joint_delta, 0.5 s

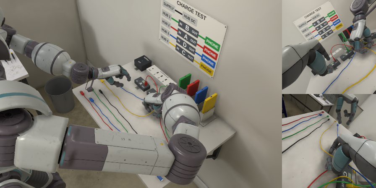R joints 80 35 -95 85 106 -46 -60, 642 -37 809, 0 0 -100, -9 100 0, 6, tips 24 39 133, 26 78 135, 9 55 93. L joints 45 61 -71 122 -28 -44 90, 612 175 898, 55 -15 -82, -79 22 -57, 15, tips 21 -33 153, 23 -83 155, 8 -54 93. Torso joints 543. Base. Camera 73 -696 1882, 41 55 -73, 80 -60 0

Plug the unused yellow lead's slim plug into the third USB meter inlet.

R495499500497498503497497t500503500i500496500m500500500 L499500500499499500501501t500500500i500500500m500500500 B500500500
